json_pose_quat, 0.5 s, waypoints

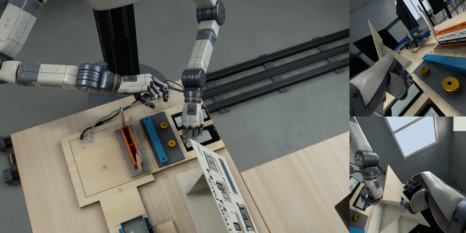R 528 -31 284, 50 43 -75, 0 86 50, 32, tips 15 24 124, 24 70 125, 6 70 125, -10 40 66, -21 39 60. L 584 51 51, 44 -21 -88, -79 37 -48, 0, tips 22 -44 80, 18 -48 125, 6 -44 74, -10 -40 66, -22 -39 60. Camera 1143 -249 1340, -45 20 -87, 37 93 2
{"right": {"position": [0.528, -0.031, 0.284], "rotation": [0.251, 0.068, 0.933, 0.251], "gripper": 0.032, "thumb": [0.015, 0.024, 0.124], "index": [0.024, 0.070, 0.125], "middle": [0.006, 0.070, 0.125], "ring": [-0.010, 0.040, 0.066], "little": [-0.021, 0.039, 0.060]}, "left": {"position": [0.584, 0.051, 0.051], "rotation": [0.133, -0.521, 0.816, -0.211], "gripper": 0.000, "thumb": [0.022, -0.044, 0.080], "index": [0.018, -0.048, 0.125], "middle": [0.006, -0.044, 0.074], "ring": [-0.010, -0.040, 0.066], "little": [-0.022, -0.039, 0.060]}}

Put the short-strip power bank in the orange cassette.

{"right": {"position": [0.528, -0.032, 0.283], "thumb": [0.015, 0.023, 0.124], "ring": [-0.010, 0.041, 0.066]}, "left": {"position": [0.582, 0.052, 0.019], "rotation": [0.150, -0.554, 0.791, -0.210], "thumb": [0.022, -0.044, 0.081], "middle": [0.006, -0.043, 0.074]}}
